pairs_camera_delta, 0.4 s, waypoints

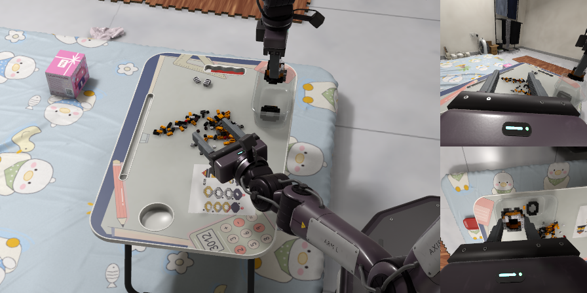R 127 -186 1684, 2 69 73, -16 72 -67, 43. L -16 -31 1513, -54 -56 62, 84 -41 36, 62. Camera 1568, -2 -68 -73

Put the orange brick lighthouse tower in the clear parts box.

R: position x=+1 y=+17 z=+17 rotation rx=+0.0 ry=-0.1 rz=-0.1 grip=-10 | L: position x=+0 y=+0 z=+0
